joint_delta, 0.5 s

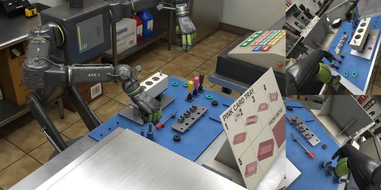R joints 94 45 -99 99 65 -56 48, 566 -169 102, 0 0 -100, 97 25 0, 13, tips 15 27 124, 15 67 125, 6 44 74, -10 40 66, -21 39 59. L joints 92 74 -72 118 94 -70 11, 433 258 220, 0 -1 -100, -82 58 0, 55, tips 15 -12 125, 24 -82 125, 6 -82 125, -10 -40 66, -21 -39 60. Torso joints 380. Base. Camera 1179 -1021 908, -51 67 -55, 79 61 0

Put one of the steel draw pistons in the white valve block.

R486496478496475527518503t500498500i499502500m500500500r500500500l500500500 L499500500500499501500501t500499500i500501500m500500500r500500500l501500499 B500500500
